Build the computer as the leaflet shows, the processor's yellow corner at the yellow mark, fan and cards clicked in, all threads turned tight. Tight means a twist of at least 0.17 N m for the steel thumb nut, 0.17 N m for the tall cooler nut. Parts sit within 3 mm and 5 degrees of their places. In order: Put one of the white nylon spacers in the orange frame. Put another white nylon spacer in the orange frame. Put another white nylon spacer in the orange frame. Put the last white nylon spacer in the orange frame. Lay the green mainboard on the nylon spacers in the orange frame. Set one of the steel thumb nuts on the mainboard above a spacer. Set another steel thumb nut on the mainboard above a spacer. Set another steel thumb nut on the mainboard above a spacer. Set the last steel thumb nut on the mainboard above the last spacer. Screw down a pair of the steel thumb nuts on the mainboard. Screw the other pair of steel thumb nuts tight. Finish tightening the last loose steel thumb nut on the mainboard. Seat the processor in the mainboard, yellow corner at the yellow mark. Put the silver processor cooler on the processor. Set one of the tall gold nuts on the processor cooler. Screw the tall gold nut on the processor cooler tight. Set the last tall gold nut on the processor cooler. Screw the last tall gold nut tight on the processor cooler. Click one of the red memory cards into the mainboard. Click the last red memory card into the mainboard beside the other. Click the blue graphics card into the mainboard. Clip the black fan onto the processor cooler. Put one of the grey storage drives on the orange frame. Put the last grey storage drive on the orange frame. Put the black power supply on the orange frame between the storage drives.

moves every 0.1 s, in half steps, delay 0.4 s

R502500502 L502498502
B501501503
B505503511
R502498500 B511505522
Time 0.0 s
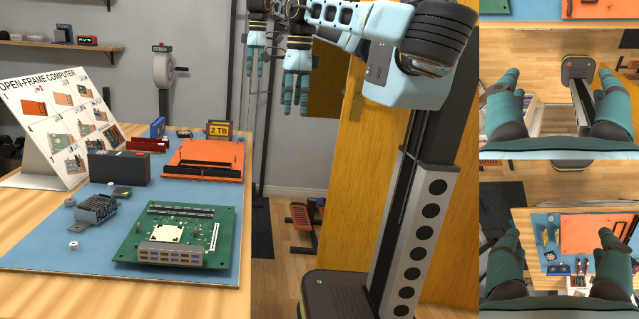C521 R514527552500600500497500400112t519434631i519566631m481566631r481434631e564483609 L536537458500600500503500600112t519566631i519434631m481434631r481566631e584493399

B517508534
B521510544
B525513553
B529515561
B532517568
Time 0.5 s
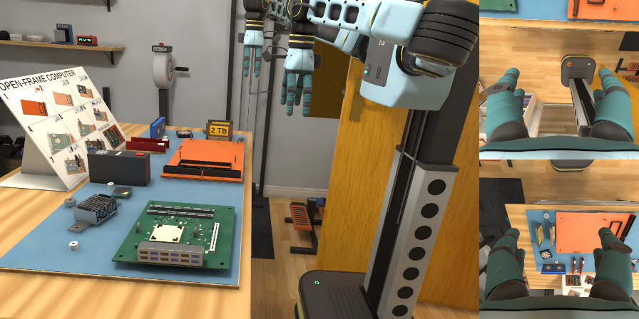C521 R510527545500600500501500400112t519434631i519566631m481566631r481434631e558483605 L536537452500600500499500600112t519566631i519434631m481434631r481566631e585493396

L504500498 B534519573
B536520577
B537520579
B538520579
B537520578
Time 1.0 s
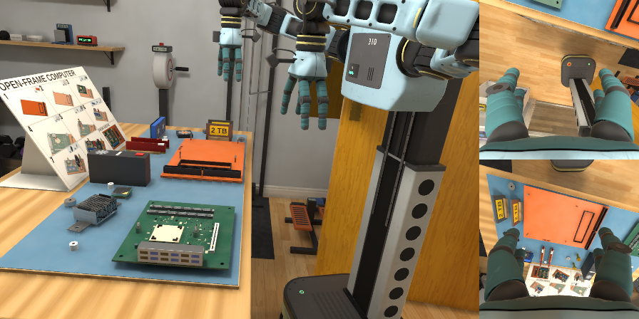C521 R491527508500600500523500403112t519434631i519566631m481566631r481434631e528483580 L537537423500600500477500597112t519566631i519434631m481434631r481566631e597493381

B535520575
B533518570
B530516564
B527514557
B523512548
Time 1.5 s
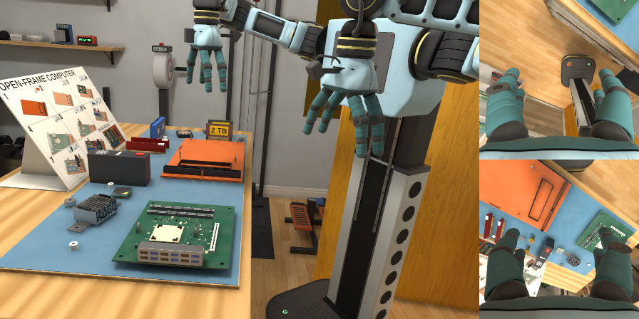C521 R480527454500600500551500414112t519434631i519566631m481566631r481434631e495482534 L549537386500600500449500586112t519566631i519434631m481434631r481566631e619493363

B518509538
B513506527
B508504516
hold
hold
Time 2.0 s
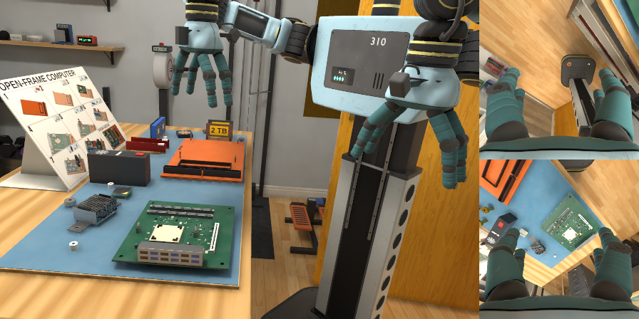C521 R483527413500600500568500427112t519434631i519566631m481566631r481434631e479482492 L565537362500600500432500573112t519566631i519434631m481434631r481566631e640493355

R487498519498484498500t500502500i500498500m500498500r500502500 B500500500
R472500530498464496500t500512500i500488500m500488500r500512500
R453500543496444494500
R443500552496432494500t500511500i500489500m500489500r500511500
R438500560496424494500t500503500i500494500m500494500r500506500
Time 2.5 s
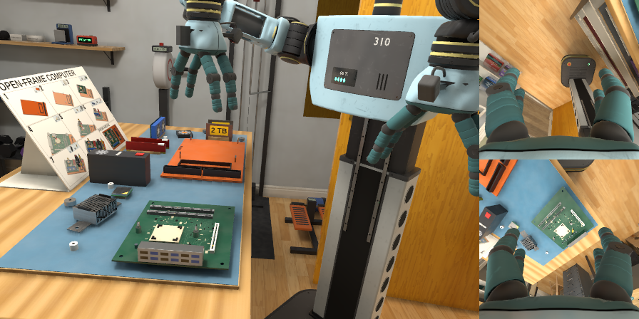C521 R485527406500600500571500429112t519434631i519566631m481566631r481434631e477482482 L569537358500600500429500570112t519566631i519434631m481434631r481566631e645493353

R436500565497420492500t500509500i500486501m500486501r500514501
R436500565497420492500t500504500i500497500m500497500r500503500
R434500565499420492500t500502500
R436500563499420492500t500515499i500479498m500479498r500521498
R436500563501420492500t500500499i500501499m500501499r500499499
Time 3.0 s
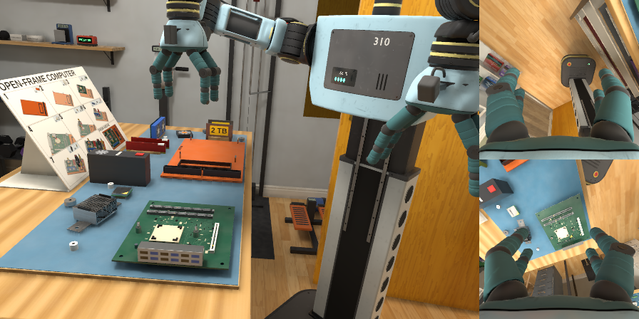C521 R475527415505600498594495466088t519448631i519552632m481552632r481448632e474486491 L569537358500600500429500570112t519566631i519434631m481434631r481566631e645493353

R436500563503418492500t500510500i500485499m500485499r500515499
R436498563504418494500t500492500i500510499m500510499r500490499
R438500560506418494500
R440502560506420494500e503490508
R442508556506420494500e502486502
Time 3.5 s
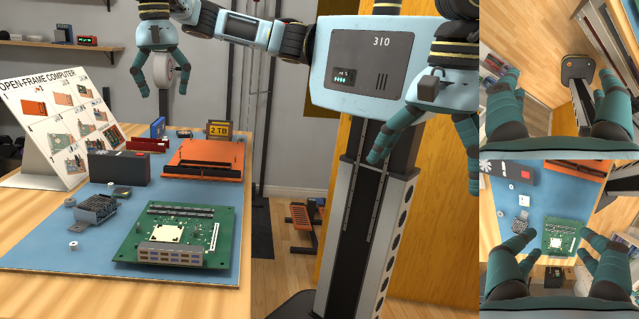C521 R462527427511599501598489517062t519460631i519538632m481538632r481462632e472489500 L569537358500600500429500570112t519566631i519434631m481434631r481566631e645493353

R446514554508420495500e502492504
R449532552508424497500e500502506
R451550549506432498500
R457580543506446500500
R464602535504456500500
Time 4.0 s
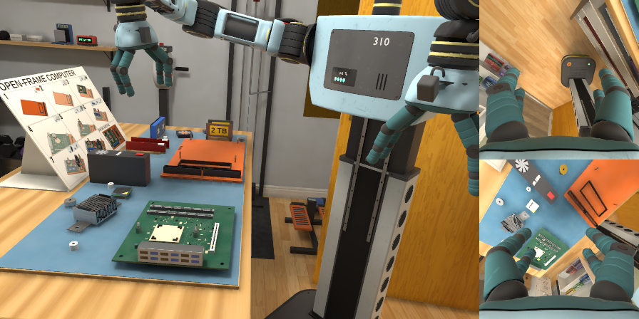C521 R448528441513598512568482572079t519452631i519547631m481547631r481453631e472489502 L569537358500600500429500570112t519566631i519434631m481434631r481566631e645493353

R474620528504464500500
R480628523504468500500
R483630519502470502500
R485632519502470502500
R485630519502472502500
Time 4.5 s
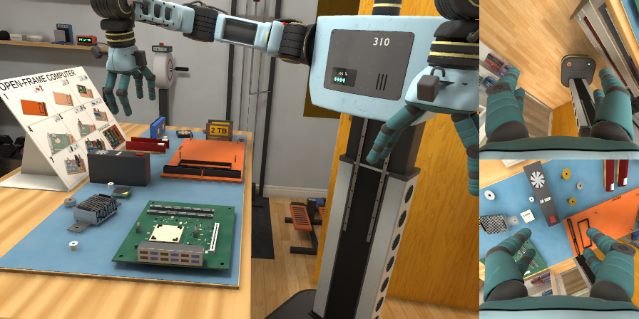C521 R439540449508598521534478591080t519452631i519548631m481548631r481452631e472492505 L569537358500600500429500570112t519566631i519434631m481434631r481566631e645493353

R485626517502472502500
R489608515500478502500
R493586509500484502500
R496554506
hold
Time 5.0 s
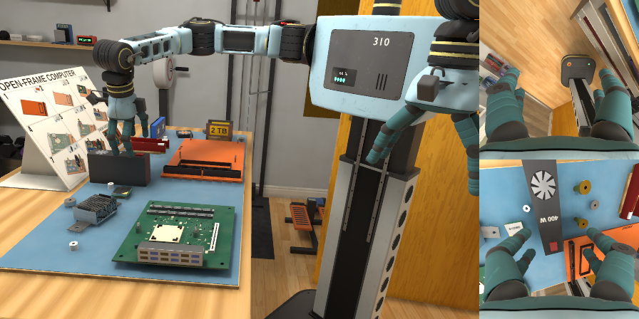C521 R434569454503597525511475596080t519452631i519548631m481548631r481452631e471501505 L569537358500600500429500570112t519566631i519434631m481434631r481566631e645493353

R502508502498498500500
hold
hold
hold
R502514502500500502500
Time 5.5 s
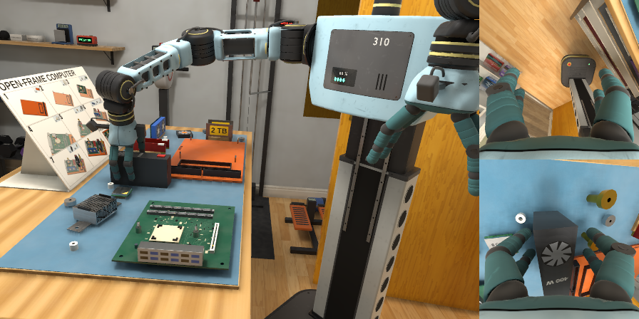C521 R432583455501597526502474597080t519452631i519548631m481548631r481452631e471507503 L569537358500600500429500570112t519566631i519434631m481434631r481566631e645493353

R500528504
R496532502
R492524499
R485514493
R479504489
R475500486
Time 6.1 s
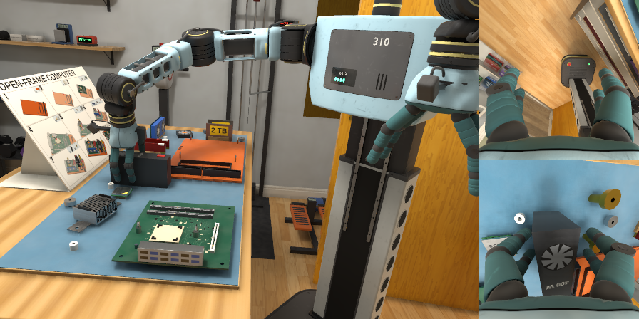C521 R432586456500597526502474597080t519452631i519548631m481548631r481452631e472508503 L569537358500600500429500570112t519566631i519434631m481434631r481566631e645493353

R475500488
R481500491
hold
R500500502
R504500504
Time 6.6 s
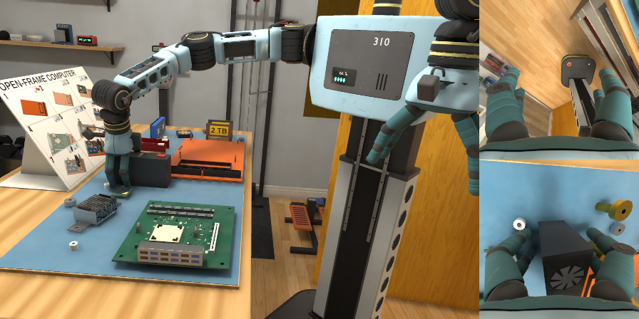C521 R429589454500597526502474597079t519452631i519548631m481548631r481452631e472510498 L569537358500600500429500570112t519566631i519434631m481434631r481566631e645493353

hold
hold
hold
R503500508
R499500514
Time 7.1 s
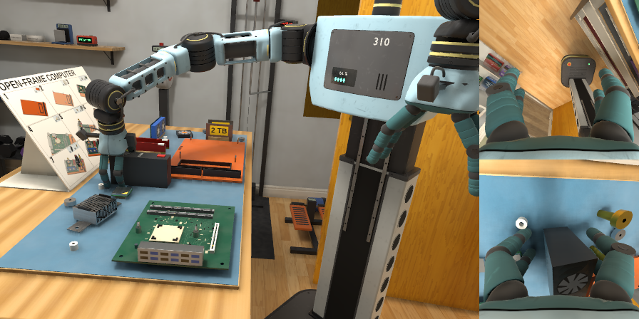C521 R427589453500597525502475597080t519452631i519548631m481548631r481452631e472511496 L569537358500600500429500570112t519566631i519434631m481434631r481566631e645493353

R493500511
R488500501502500498500
R490500497
hold
R500500500
R504500502
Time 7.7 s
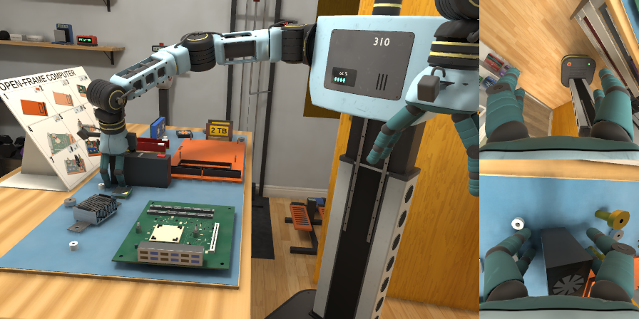C521 R426589454500597525502475597080t519451631i519548631m481548631r481452631e472511497 L569537358500600500429500570112t519566631i519434631m481434631r481566631e645493353

R504500504
hold
hold
hold
R502470502t500512500i500487500m500487500r500513500
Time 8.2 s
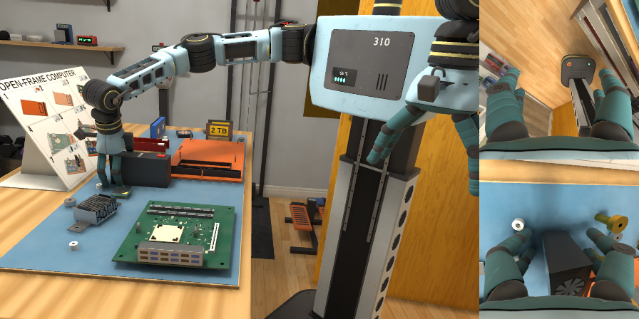C521 R425589454501597526502474597079t519452631i519548631m481548631r481452631e472511495 L569537358500600500429500570112t519566631i519434631m481434631r481566631e644493353

R502436502500502500500
R500396504498508500500t500511500i500487500m500487500r500513500
R501376508498516500500t500512500i500488500m500488500r500512500
R496382526496532498500t500512500i500488500m500488500r500512500
R491404547494548496500t500512500i500488500m500488500r500501500
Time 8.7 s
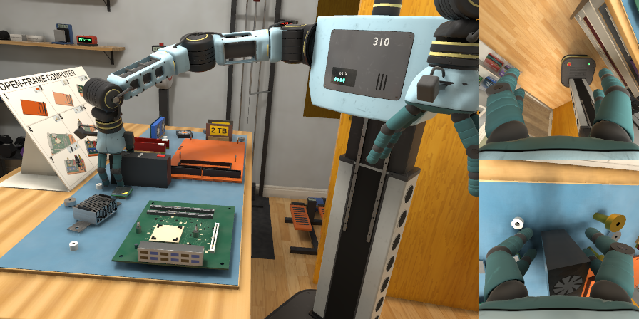C521 R425588454501597526502474597076t519454631i519546631m481546631r481454631e472511495 L569537358500600500429500570112t519566631i519434631m481434631r481566631e645493353

R487436569492564495500t500512500i500488500m500488500r500498500
R482464583490576495500t500513496i500481494m500481494r500521494
R480484594488584497500t500504500i500496500m500496500r500505500
R479494600488586499500i500500501m500500501r500510501
R481498602488586501500t500510497i500486495m500486495r500512496
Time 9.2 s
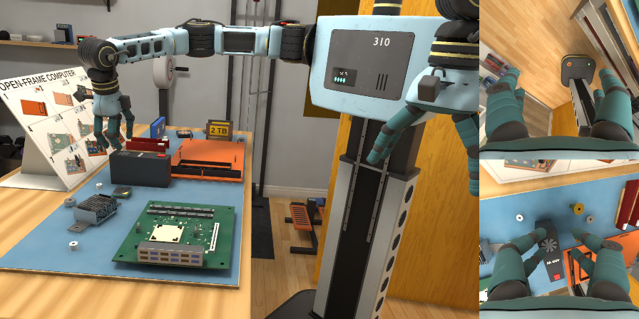C521 R424565458506597522521477595033t519476631i519525631m481525631r481470631e471502503 L569537358500600500429500570112t519566631i519434631m481434631r481566631e645493353

R481498604488586503500t500500501i500502501m500502501r500502500
R481498604488586505500t500498501r500500501
R481498604488586507500
R483498603488586507500
R483498601489586509500
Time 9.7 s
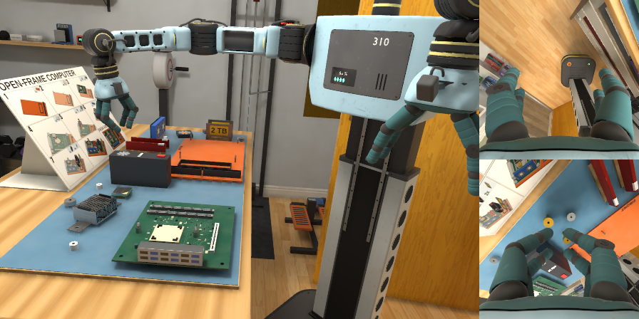C521 R420562477516599506571484569007t519487629i519511628m481511628r481485629e473502517 L569537359500600500429500570112t519566631i519434631m481434631r481566631e645493353

R483498599491586511500
R483504597493586511500
R486518587495580510500
R489540575495572510500
R494574553497556508500
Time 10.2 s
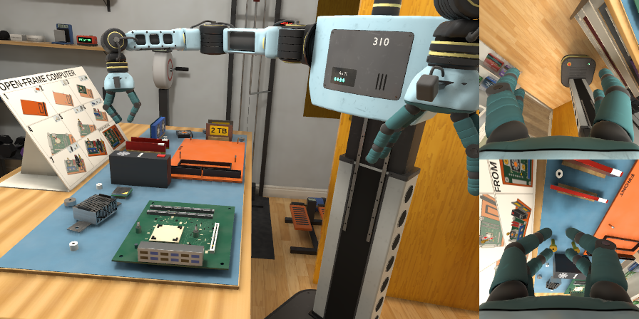C521 R416562496511599490597492521019t519482631i519518631m481518631r481482631e479502534 L569537359500600500429500570112t519566631i519434631m481434631r481566631e644493353

R496602532498538506500
R499606516500522504500
R502592506500512504500
R504558502
R504528502
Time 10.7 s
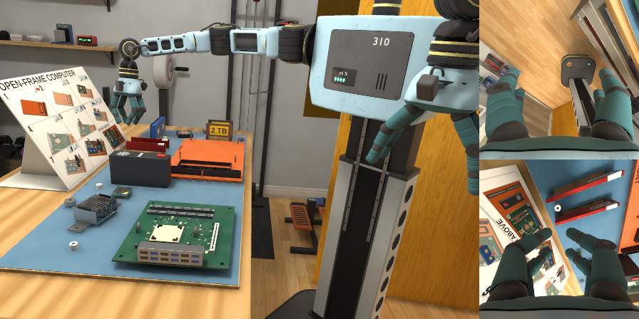C521 R412571514495599484593498464020t519482631i519518631m481518631r481482631e486503545 L569537359500600500429500570112t519566631i519434631m481434631r481566631e644493353

hold
hold
hold
R502498498
hold
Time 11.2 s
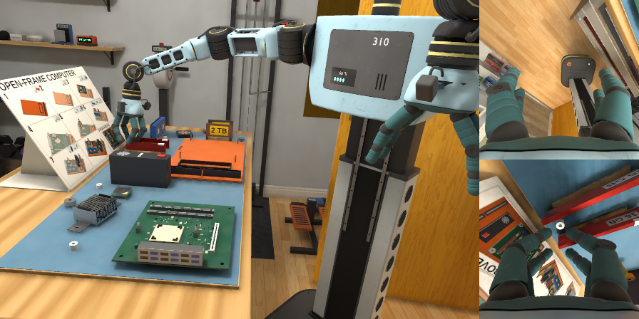C521 R411585515493598484590500457020t519482631i519518631m481518631r481482631e485505543 L569537359500600500429500570112t519566631i519434631m481434631r481566631e644493353

hold
R504496498
hold
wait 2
R504518500500502500500
R506536500t500506500i500496500m500496500r500506500
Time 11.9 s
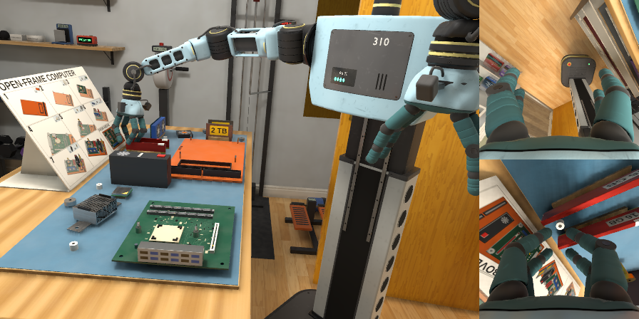C521 R412586515492598484590500457020t519482631i519518631m481518631r481482631e485505543 L569537359500600500429500570112t519566631i519434631m481434631r481566631e644493353

R506536500
R504524500t500506500i500496500m500496500
Rt500504500i500496500m500496500r500505500
Rt500501500i500501500m500496500
Rt500502499i500499499m500499500r500501499
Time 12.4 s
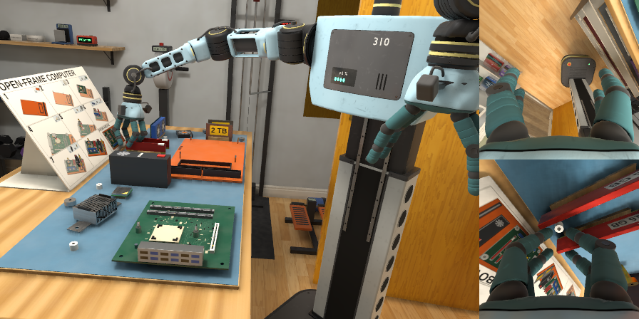C521 R412588515492598484590500456018t519483631i519517631m481517631r481482631e485505542 L569537359500600500429500570112t519566631i519434631m481434631r481566631e644493353

Rt500506497i500493497m500495498r500506497
Rt500509496i500486495m500490495r500512494
Rt500511495i500483493m500486493r500515493
Rt500510496m500490495r500511495
hold
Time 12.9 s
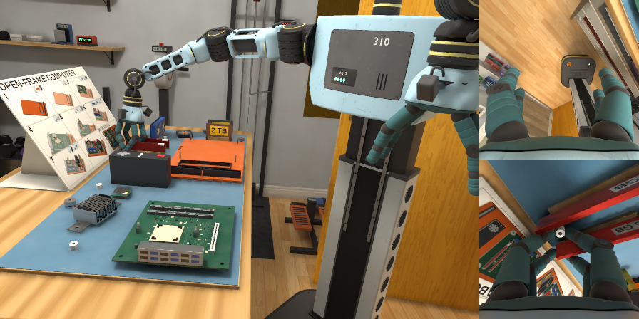C521 R412591515492598484590500456011t519489631i519515631m481512631r481489631e484506541 L569537359500600500429500570112t519566631i519434631m481434631r481566631e644493353

R504500502
hold
hold
R502500502
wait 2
R502472502
R502444502
R502410500
R502394500
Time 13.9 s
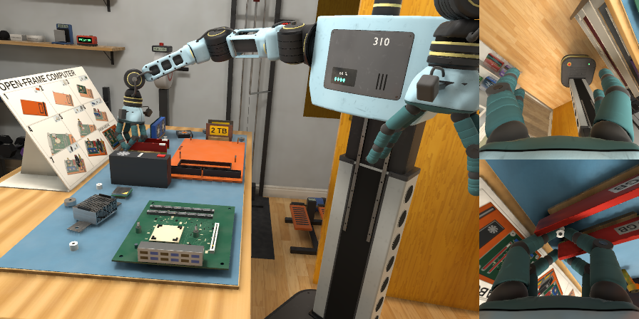C521 R412591515492598484590500456008t519490630i519514630m481507628r481495628e484506541 L569537359500600500429500570112t519566631i519434631m481434631r481566631e644493353

R504398500
R504414500
R502444500
hold
hold
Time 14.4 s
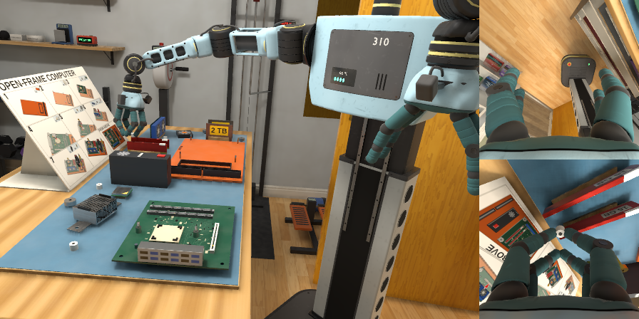C521 R412577515492598484590500456008t519490630i519514630m481507628r481496628e487504545 L569537359500600500429500570112t519566631i519434631m481434631r481566631e644493353

hold
hold
hold
B504505495
B511513485
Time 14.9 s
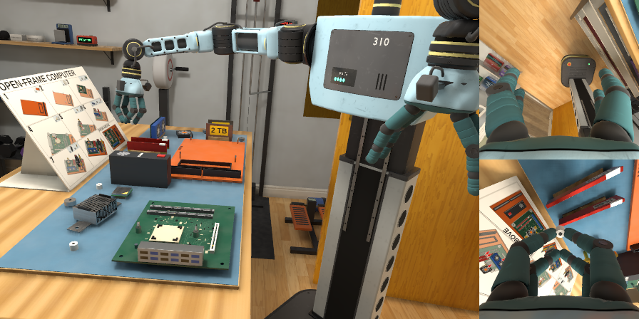C521 R412569515492598484590500456008t519490630i519514630m481507628r481496628e489502547 L569537359500600500429500570112t519566631i519434631m481434631r481566631e644493353

B519523474
B526531465
B532538457
B537544451
B540547447
B542549444
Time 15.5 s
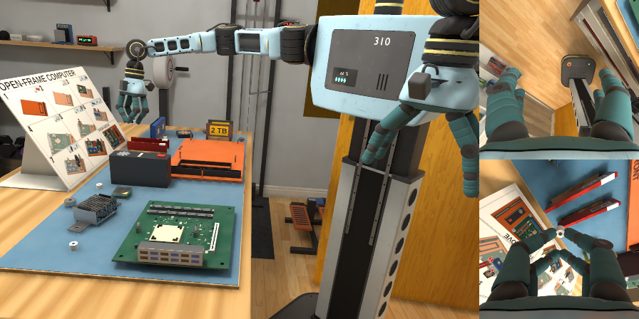C521 R415569517492598484588500452008t519490630i519514630m481507628r481496628e492502545 L565536354500600500432500573112t519566631i519434631m481434631r481566631e640493345

B543549444
B541547446
B537543451
B532538457
B527531465
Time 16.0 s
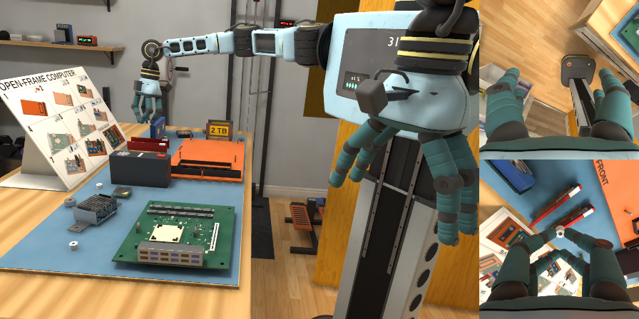C521 R427568517489598487578500437008t519490630i519514630m481507628r481496628e508502531 L544537330500600500447500585112t519566631i519434631m481434631r481566631e617493307

B519523474
B511514484
hold
hold
hold
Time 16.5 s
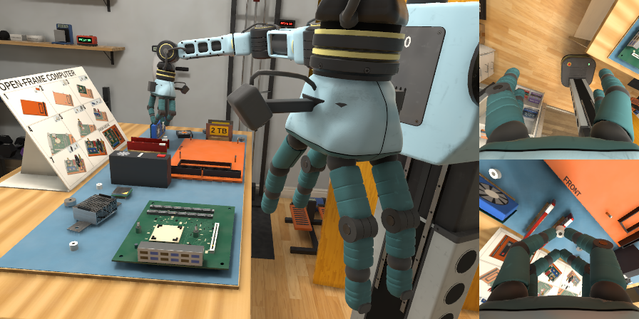C521 R438568516487599489566500425008t519490630i519514630m481507628r481496628e521502516 L521537311500600500462500593112t519566631i519434631m481434631r481566631e589493277

hold
hold
hold
hold
hold
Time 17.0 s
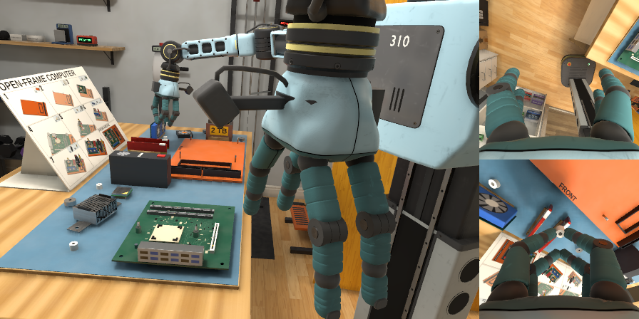C521 R440568517486598489563500423008t519490630i519514630m481507628r481496628e523502514 L518537309500600500465500594112t519566631i519434631m481434631r481566631e584493273

hold
hold
hold
R511506517500502500500
R523516541500504500500
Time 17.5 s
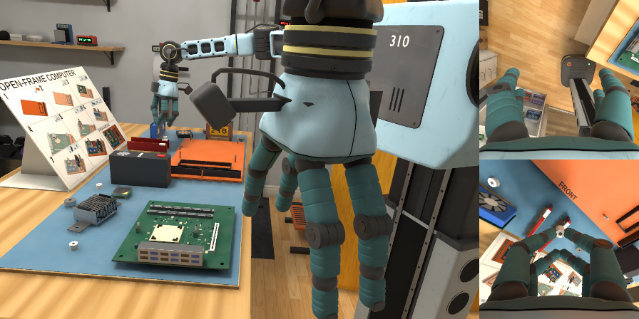C521 R440568516487598489564500423008t519490630i519514630m481507628r481496628e523502514 L517537309500600500465500594112t519566631i519434631m481434631r481566631e584493273

R537528566500508500500
R544534583500508500500
R548538589500510500500
R546538591502510500500
R541532577502508502500
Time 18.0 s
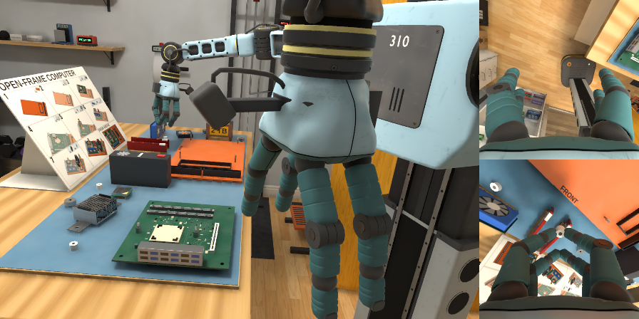C521 R441569518487598489563500422008t519490630i519514630m481507628r481496628e524502514 L517537309500600500465500594112t519566631i519434631m481434631r481566631e584493273

R532524560502506502500
R521514537
R513506517
R506500506
hold
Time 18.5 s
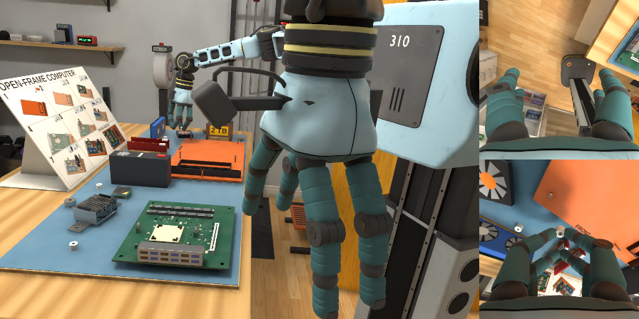C521 R449577535486598489558499419008t519490630i519514630m481507628r481496628e526502515 L517537309500600500465500594112t519566631i519434631m481434631r481566631e584493273

hold
R508500503t500509497i500483493
R515504509
R519506513
R519508513
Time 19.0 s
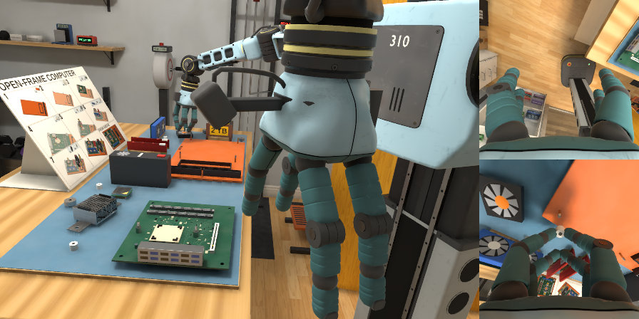C521 R452580542485598490556500417008t519490630i519514630m481507628r481496628e527502515 L517537309500600500465500594112t519566631i519434631m481434631r481566631e584493273

R515508507
R508510503
R504510500
R502512500
R504518500
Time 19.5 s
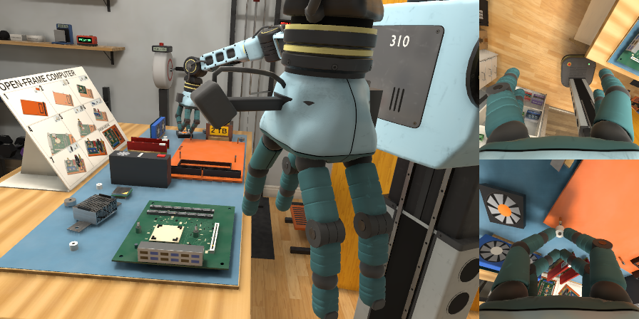C521 R455581544485598490556501417008t519489631i519513630m481507628r481496628e528502516 L517537309500600500465500594112t519566631i519434631m481434631r481566631e584493273

R504524500
R504526500
R502524498
R502516500
hold
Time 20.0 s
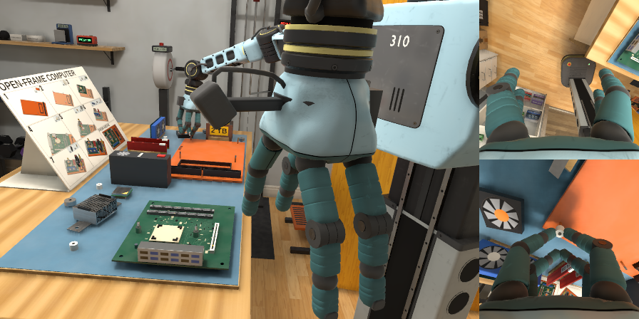C521 R455584544485598490556500417008t519489631i519513630m481507628r481496628e527502515 L517537309500600500465500594112t519566631i519434631m481434631r481566631e584493273

hold
hold
Rt500508497i500488495m500493497r500506497
Rt500503499i500496499m500498499r500502499
R502498498t500499500i500501500m500501500r500499500
